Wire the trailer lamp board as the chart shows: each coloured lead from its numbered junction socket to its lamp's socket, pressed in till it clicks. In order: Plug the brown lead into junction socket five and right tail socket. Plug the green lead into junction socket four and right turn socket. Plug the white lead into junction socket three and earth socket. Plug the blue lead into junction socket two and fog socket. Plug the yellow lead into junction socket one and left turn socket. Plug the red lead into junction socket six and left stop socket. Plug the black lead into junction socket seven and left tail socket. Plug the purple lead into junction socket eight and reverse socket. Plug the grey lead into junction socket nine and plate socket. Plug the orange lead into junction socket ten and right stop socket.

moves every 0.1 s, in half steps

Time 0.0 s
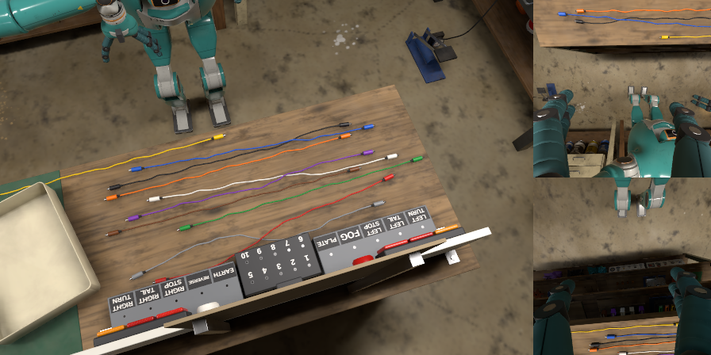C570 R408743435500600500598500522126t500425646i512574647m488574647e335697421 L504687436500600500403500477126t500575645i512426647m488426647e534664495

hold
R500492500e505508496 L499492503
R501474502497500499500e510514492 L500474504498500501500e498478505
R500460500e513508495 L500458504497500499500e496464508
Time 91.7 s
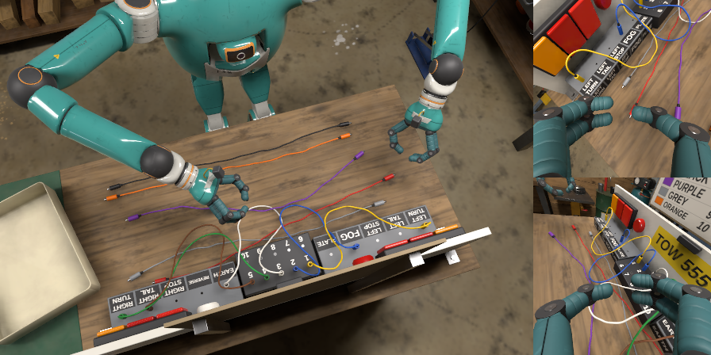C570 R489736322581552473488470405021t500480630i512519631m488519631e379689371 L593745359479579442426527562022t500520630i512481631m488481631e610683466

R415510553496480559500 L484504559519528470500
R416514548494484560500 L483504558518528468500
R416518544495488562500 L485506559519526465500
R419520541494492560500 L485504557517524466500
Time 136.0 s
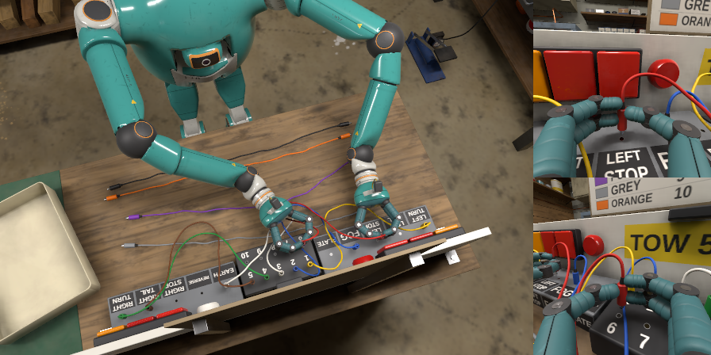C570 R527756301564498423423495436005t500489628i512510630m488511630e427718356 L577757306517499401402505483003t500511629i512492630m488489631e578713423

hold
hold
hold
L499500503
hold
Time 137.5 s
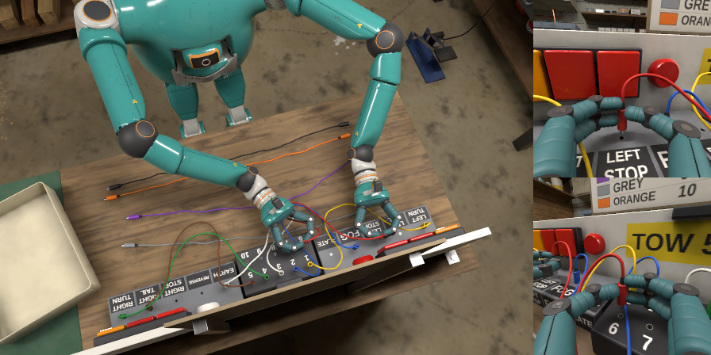C570 R529756301564499423423493436005t500489628i512510631m488511631e428718356 L577757307517499401401505483003t500511629i512492630m488489631e578713424

R516512498
R506518498501500502500
R492514496 L499500498
R481506494 L499502498
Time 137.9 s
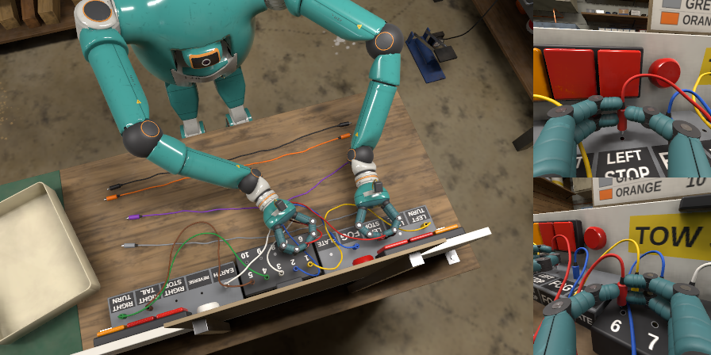C570 R530759300564500423423492436005t500489628i512510631m488511631e430720358 L577757306517498401401504483003t500511629i512492630m488489631e578714423

R476502492
R478500491 L499502498497500499500
R485500495 L499502498
hold
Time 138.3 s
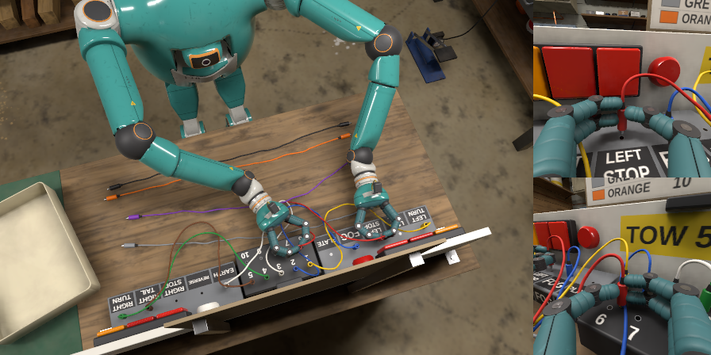C570 R525759299564500423423492436005t500489628i512510631m488511631e426719356 L577758306516497401402505483003t500511629i512492630m488489631e577715423

R508498505 L502502499
R518496515
R518496515 L501502497
R512498508 L499502498
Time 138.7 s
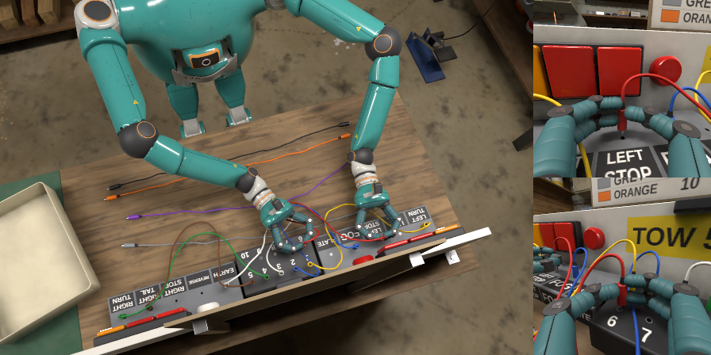C570 R528759301564500423423492436005t500489628i512510631m488511631e428719357 L577758306517497401402505483003t500511629i512492630m488489631e577715422

R506502504 L499506498
R503506501 L500512500
R500512500 L500516500
R500518500 L500520500
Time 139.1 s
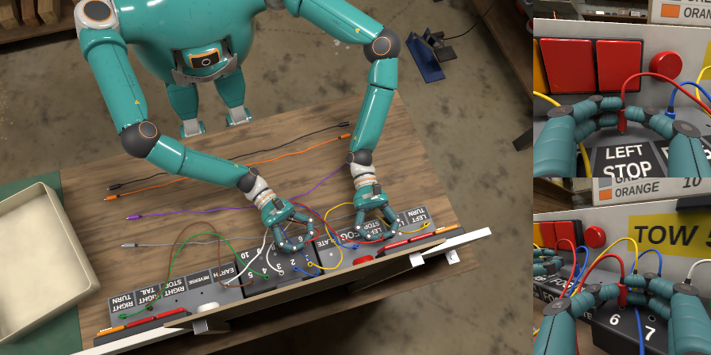C570 R529760301564500423423492436005t500489628i512510631m488511631e429720357 L577760306517496401402505483003t500511629i512492630m488489631e577717422

R501524502t500515490i500486491m500485491 L500524500503498501500
R503532501t500517488i500485490m500484490 L500530500505498502500
R502536499t500518487i500483489m500483489 L500534500507500502500
R503538501 L500538500
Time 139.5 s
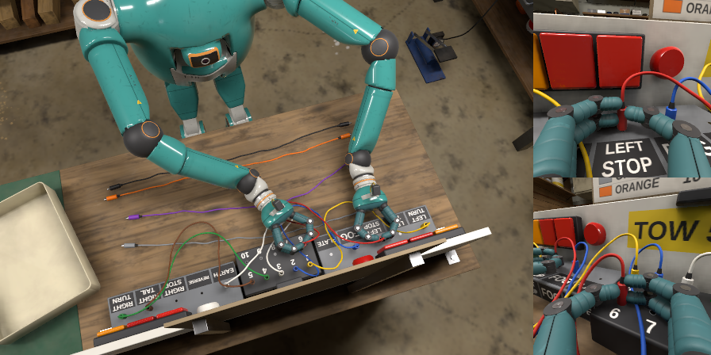C570 R528762301564498423423492437004t500489628i512510631m488511631e430722358 L577761306518497402402505482003t500511629i512492630m488489631e576718421

R503532501
R503530501
R502524499 L500522500
R502516499 L500516500
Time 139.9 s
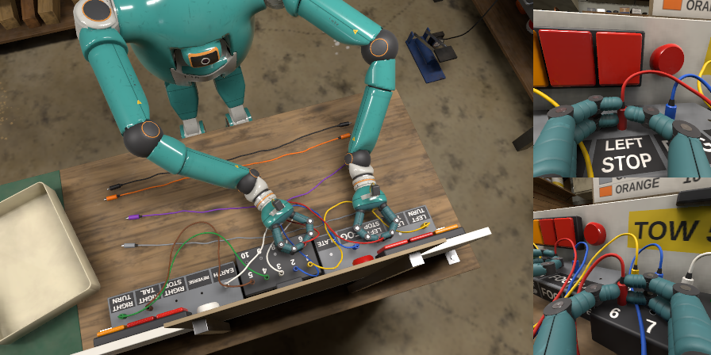C570 R529762301564499423423492437004t500489628i512510630m488511631e430723358 L577762306518498402402505482003t500511629i512492630m488489631e576718421

R502512499 L500512500
R502510499 L500510500
L499508498
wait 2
R502504499 L500504500
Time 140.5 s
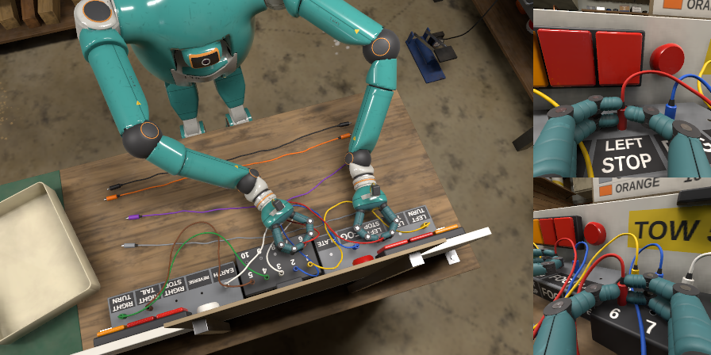C570 R529762301564499423423492436004t500489628i512510630m488511631e429722358 L577762306517499402402505483003t500511629i512492630m488489631e576718422

R502500499 L500500500
L499498498
hold
hold
Rt500516489i500485491m500485491 L500500500t500483487i500514491m500516490
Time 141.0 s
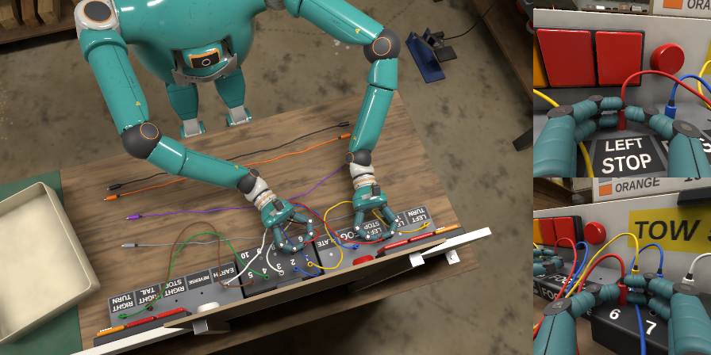C570 R529762301564500423423492436004t500489628i512510630m488511631e429721357 L577762306517500401402505483003t500511629i512492630m488489631e577717422

R503504501t500507495i500494495m500493495 L500502500t500492494i500505496m500507495
Rt500497500i500504499m500503499 Lt500503499i500495499m500497498
Rt500493501i500507500m500506500 Lt500507500i500491500m500494499
R500504500t500492502i500507501m500506501 Lt500508501i500490501m500494500
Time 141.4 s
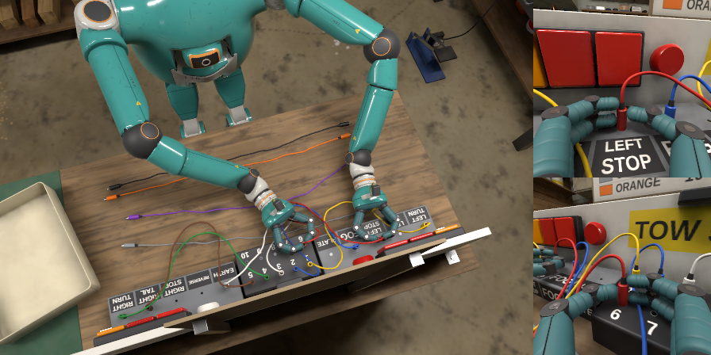C570 R529762301564500423423492436013t500485629i512515630m488515630e429721358 L577762306517499402402505483013t500516629i512486630m488485630e577717422

Ri500506501m500505501 L502504499i500494501m500495501
Rt500498500i500502500 Lt500502501m500498501
Rm500503500
Rt500501500i500499500 Lt500499500
R498502501t500499500i500501500m500504500 L499502503t500501500i500498500m500499500
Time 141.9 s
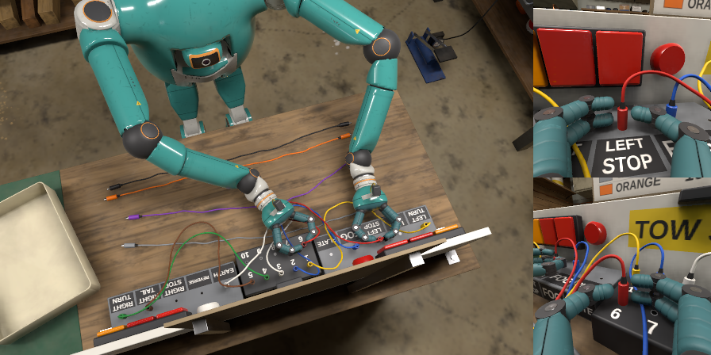C570 R529762301564500423423492436020t500481629i512518631m488518630e429722358 L577762306517499402402505483020t500519630i512482630m488482631e577717422

R491504510 L497504514
R482502521 L495502527i500499500
R468494533500494500500m500501500 L493494543504504499500
R456480538503486501500 L489482551510510498500
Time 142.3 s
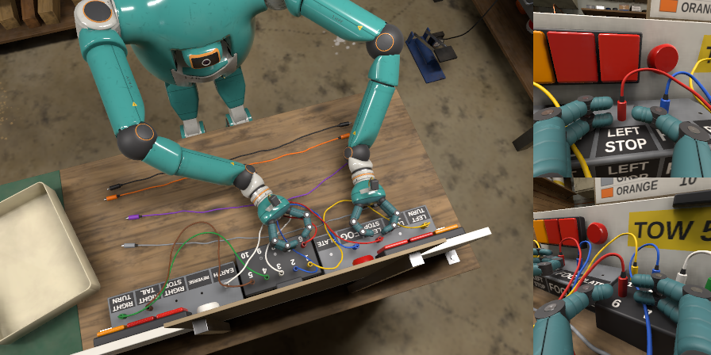C570 R525762305565500424424492435023t500480629i512519631m488522631e425720356 L576762311516501401401505484022t500520630i512481630m488481631e579715426

R447454528503474501500m500499500 L490462548520518497500
R443434519503464501500m500498500 L490450542532526495500
R437436515503460503500 L487448541536530493500
R434444518505462509500m500498500 L484456542535532491500
